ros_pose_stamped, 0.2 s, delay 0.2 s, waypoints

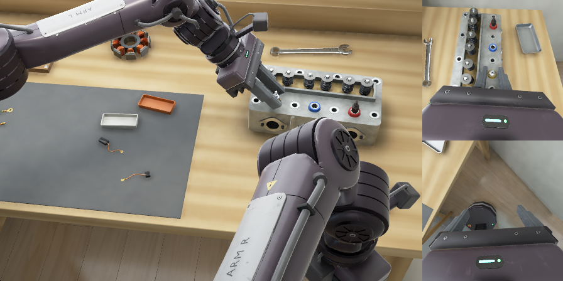R 564 -242 166, 0 0 -100, 0 -100 0, 110. L 779 103 83, 42 -52 -74, -78 -63 0, 24. Camera 286 -410 875, 34 51 -79, 80 -60 -4
right_pose: {position: {x: 0.5645, y: -0.2423, z: 0.1657}, orientation: {x: -1.000, y: 0.000, z: 0.001, w: 0.000}}
right_gripper: {position: 0.1100}
left_pose: {position: {x: 0.7788, y: 0.1027, z: 0.0826}, orientation: {x: 0.841, y: -0.404, z: 0.324, w: 0.155}}
left_gripper: {position: 0.0238}

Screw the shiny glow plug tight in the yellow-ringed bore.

right_pose: {position: {x: 0.5646, y: -0.2417, z: 0.1658}, orientation: {x: -1.000, y: 0.000, z: 0.000, w: 0.000}}
left_pose: {position: {x: 0.7774, y: 0.1038, z: 0.0835}, orientation: {x: 0.916, y: -0.179, z: 0.351, w: 0.069}}
